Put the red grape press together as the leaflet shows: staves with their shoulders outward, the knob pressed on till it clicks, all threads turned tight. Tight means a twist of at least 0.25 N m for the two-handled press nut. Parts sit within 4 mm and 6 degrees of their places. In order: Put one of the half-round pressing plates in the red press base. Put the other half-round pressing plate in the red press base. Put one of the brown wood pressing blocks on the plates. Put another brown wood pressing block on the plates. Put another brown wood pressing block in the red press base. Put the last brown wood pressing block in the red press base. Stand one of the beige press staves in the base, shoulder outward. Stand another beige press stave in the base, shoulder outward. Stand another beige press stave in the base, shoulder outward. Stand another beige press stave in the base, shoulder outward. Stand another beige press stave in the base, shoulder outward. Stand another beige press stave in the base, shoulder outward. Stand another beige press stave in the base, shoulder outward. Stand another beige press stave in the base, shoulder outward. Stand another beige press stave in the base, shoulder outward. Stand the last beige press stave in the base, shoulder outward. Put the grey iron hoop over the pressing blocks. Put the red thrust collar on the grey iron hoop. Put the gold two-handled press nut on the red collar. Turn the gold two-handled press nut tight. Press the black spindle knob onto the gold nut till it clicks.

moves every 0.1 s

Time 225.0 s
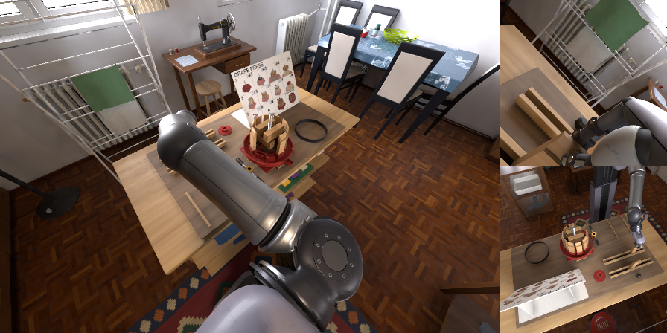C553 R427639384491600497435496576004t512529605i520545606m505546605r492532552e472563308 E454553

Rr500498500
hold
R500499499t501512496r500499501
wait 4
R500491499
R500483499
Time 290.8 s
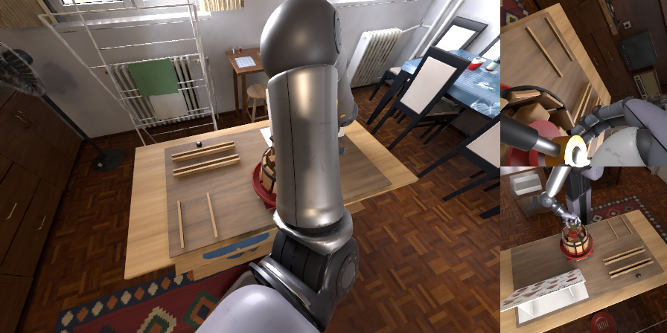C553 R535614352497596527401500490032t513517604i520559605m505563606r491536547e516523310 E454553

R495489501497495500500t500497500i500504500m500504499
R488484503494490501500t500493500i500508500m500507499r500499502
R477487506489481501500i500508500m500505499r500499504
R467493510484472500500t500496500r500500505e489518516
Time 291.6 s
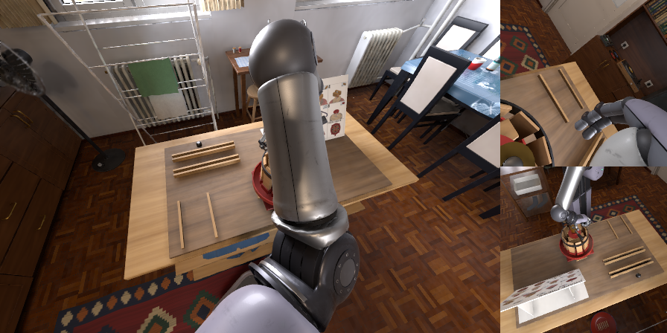C553 R521611355492600500413493451046t513510604i520568605m506569605r491534554e513529316 E454553

R489500501495491499500e505505506
Rr500500501
hold
hold
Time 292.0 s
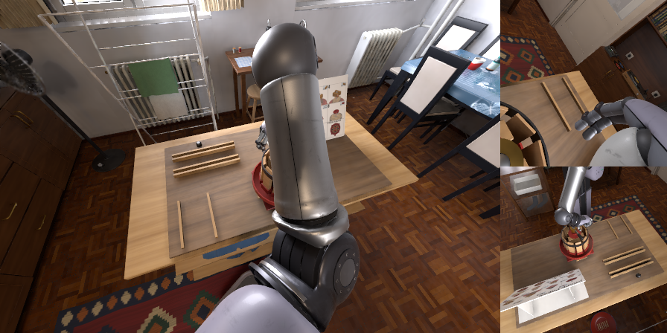C553 R519611356493600495417492445046t513510604i520568605m505569605r491534555e514531317 E454553

hold
R500503499t500505500i500496500m500496500
R500507500i500495500m500495500
R500511502t500505500i500495500m500495500
R501512505t500504500i500495500m500495500
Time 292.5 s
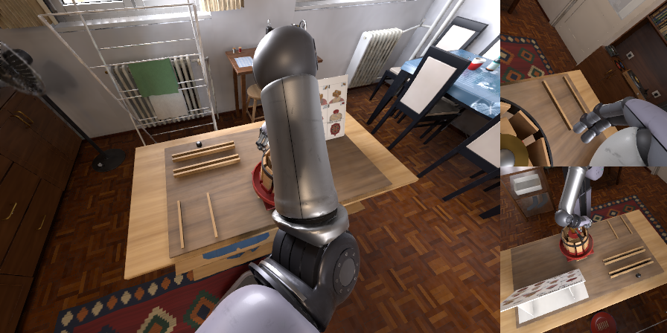C553 R519613356493600495417491445037t513514604i520564605m505564605r491534555e514532318 E454553

R503511510t500504500i500496500m500495500
R506508515i500496500m500495500
R511505521t500504500i500496500m500495500
R518502525i500496500m500495500
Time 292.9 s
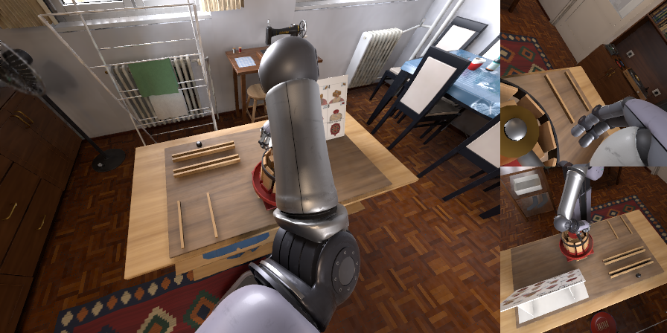C553 R521616362493600495417491445025t513520604i520558605m505558605r491534555e517535322 E454553

R529501527t500503500i500496500m500495500
R541500524t500503500i500496500m500495500e538521515
R554500512i500496500m500495500e550514508
R563500496t500503500i500496500m500495500e557504499
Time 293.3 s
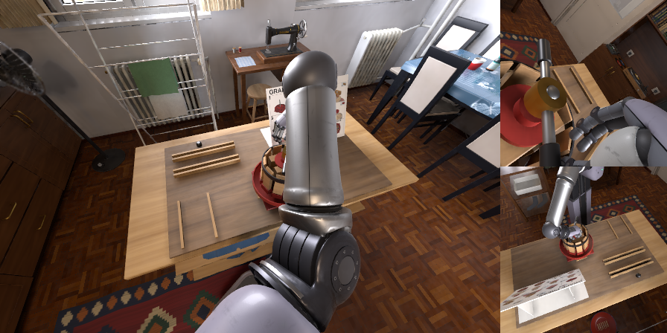C553 R534617369493600495417491445016t513524604i520554605m505551605r491534555e528542326 E454553

R562500473i500496500m500495500
R551500454t500503500i500496500
R529500438i500496500
R505499430t500503501i499500500e493462472
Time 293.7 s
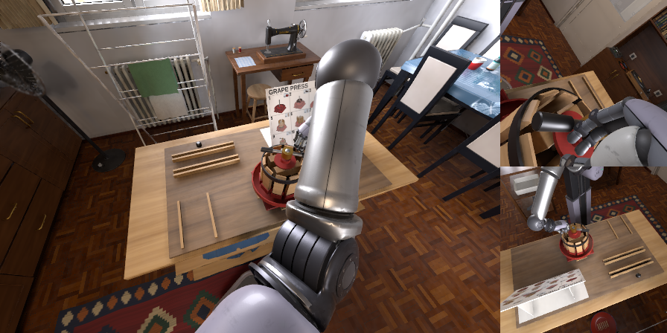C553 R549617355493600495417491445009t513527604i520549605m505547605r491534555e539536321 E454553

R478499434t500503500i500502500e479462472
R456499445t500504500e470467474
R439500468t500506498i500496500m500497499e467477480
R432500490t501512496i499491498m500496498r500500497e467488489
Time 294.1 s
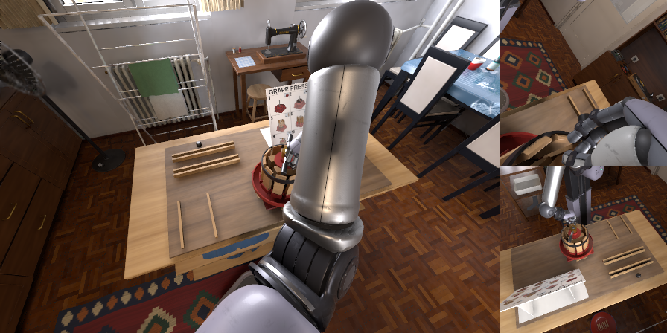C553 R536617340493600496417492445002t513532604i520549605m505545604r491534555e531525313 E454553

R435500518t502517493i498488497m500492496e472501502
R446500540t501512495m500496497e479514515
R466501558t499494502i501503501m500506502r500500502e492527526
R489501567t499493503e504537533
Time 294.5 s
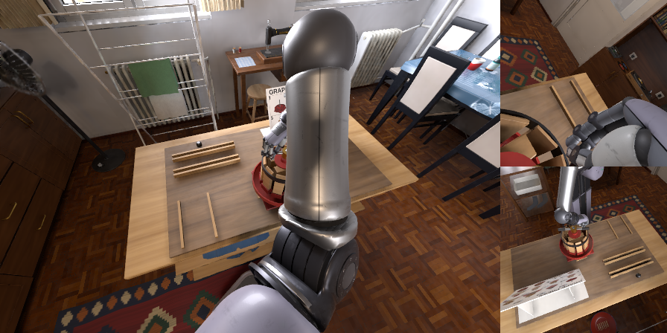C553 R521617352494600494417492445000t514537602i520545605m505545603r491534554e524527315 E454553

R517500564e517542534
R540500554t499495502e528542530
R559500532t499496501e535534521
R568500509t499497501
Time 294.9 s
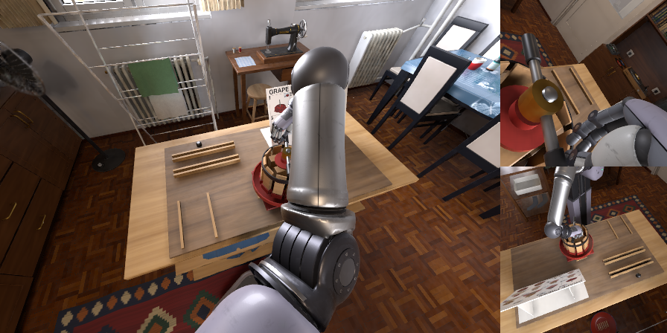C553 R533617368493600494417491445003t513531604i520547605m505548605r491534555e531540325 E454553

R566500481e539500494
R555499459
R534500440
R512500431t501501500i499499500
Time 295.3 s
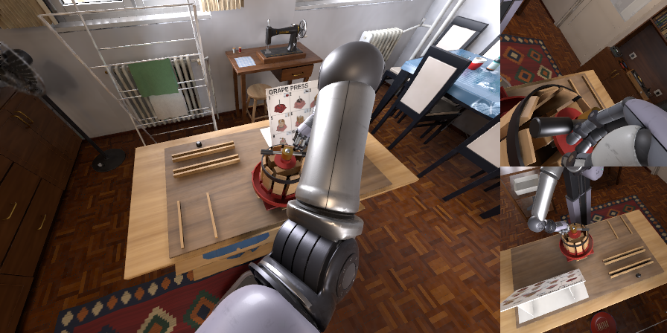C553 R549618356493600495417491445006t512529605i520548605m505548605r491534555e540537321 E454553

R484499433
R461499442e475465473
R442499462e468474480
R432500483e467485489
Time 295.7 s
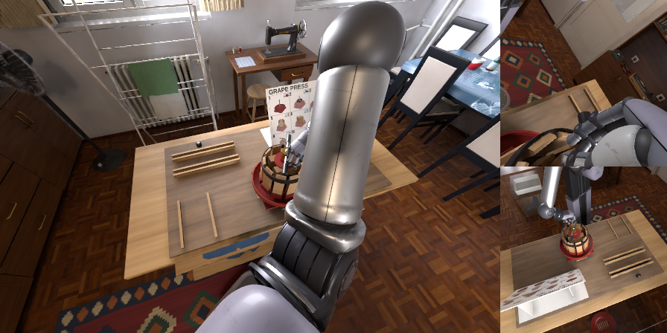C553 R540618341493600496417492445004t513530605i520547605m505547605r491534555e535525313 E454553

R433500512e471499501
R442501536e477512514
R462501556e488525525
R483500566500500501500m501500501e499535532
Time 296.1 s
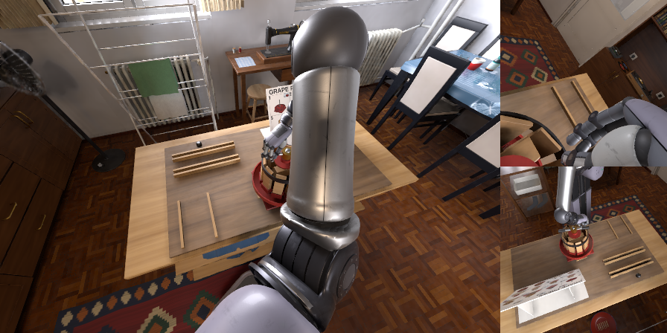C553 R521618351494600495417492445005t514530605i520547605m505548605r491534555e527526315 E454553

R511500565e512541534
R531500557t498501499e521543531
R531500538
R521500519
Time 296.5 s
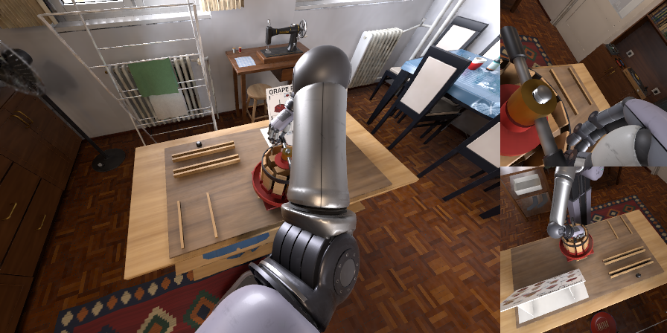C553 R528618368493600494417491445003t513532604i520547605m506548606r491534555e531539324 E454553

hold
hold
R500499499t500499501
hold
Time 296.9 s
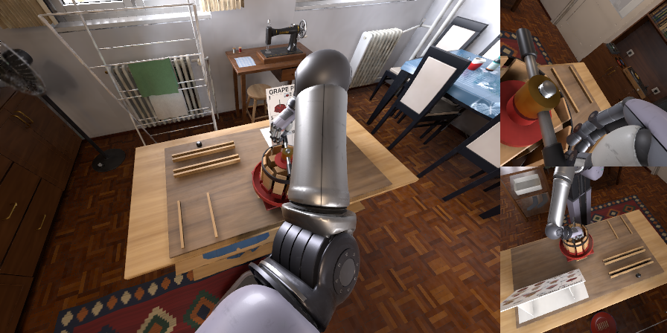C553 R529618369493600495417491445003t512531604i520547605m506548606r491534555e532541325 E454553

R513499499
R536499498
R554500488
R561500471e526494492
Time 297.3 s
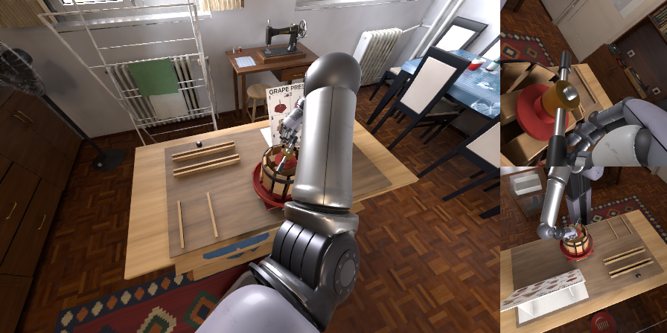C553 R540618368493600495417491445003t512532605i520548605m506548606r491534555e537542325 E454553

R549500452t501498500e516479484
R529500436e503467477
R502499431t500500499e491462473
R477499433e480462472
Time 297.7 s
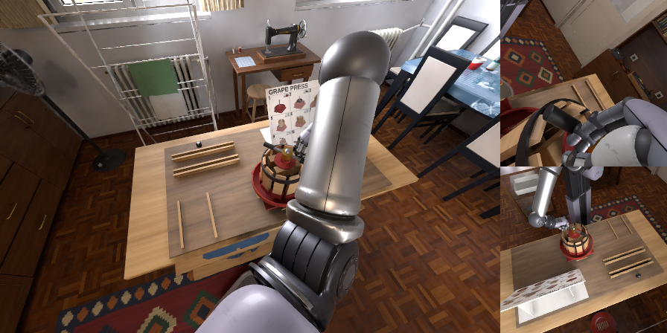C553 R548619349492600496417491445004t513531604i519547605m506547605r491534555e539533319 E454553

R455499448e472467475
R439500467m500502500e468476481
R433500493t500500501e468488491
R434500519e472502503
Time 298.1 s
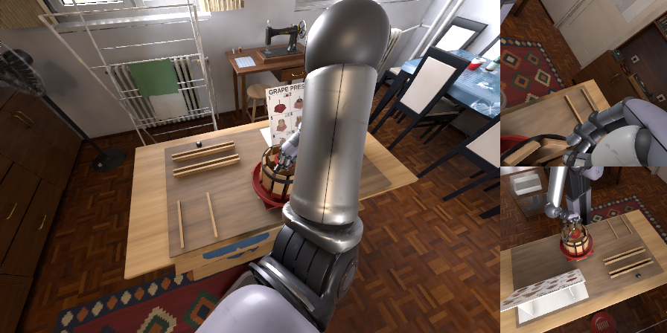C553 R531619340493600495417492445004t513531604i520547605m506547605r491534555e530524313 E454553

R447500542e480515516
R466500560e491527526
R492500566e504536532
R518500565e517543533
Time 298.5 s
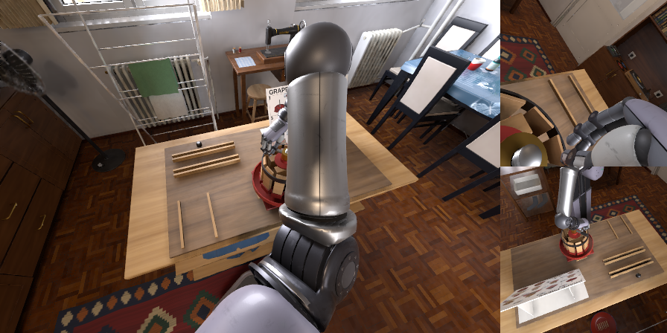C553 R521619358493600494417491445004t514531605i520547605m506548605r491534555e526531319 E454553

R541500551t498500499e527541528
R559500532e534535519
R567500506e535519507
R567500480e531502496
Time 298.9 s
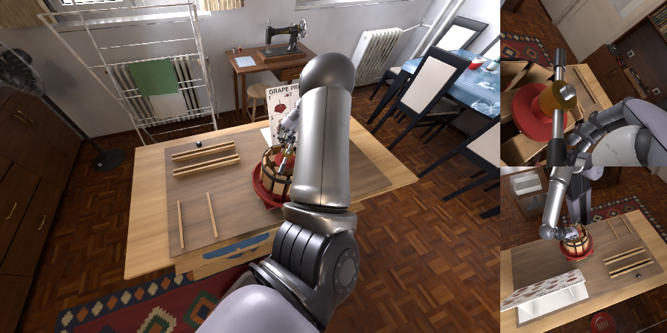C553 R539619368493600495417491445003t512532604i520547605m506548605r491534555e535542325 E454553

R553500457t500498500e520484487
R534500440e507470479
R509500432i500498499e493463475
R484499433e482461473
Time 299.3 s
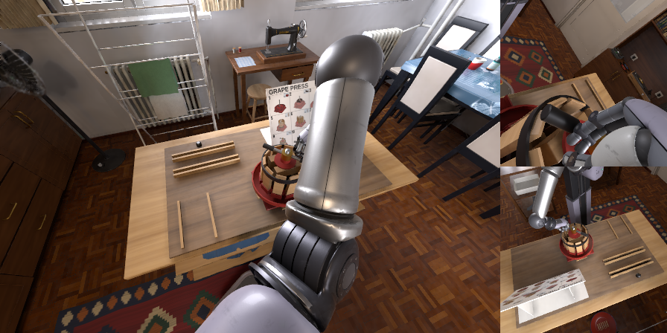C553 R549619350492600495417491445004t512530604i520547605m506548605r491534555e538535320 E454553

R460499444t501501501e473466474
R441499462m500501501e468473479
R433500487e467485488
R433500514e470498500
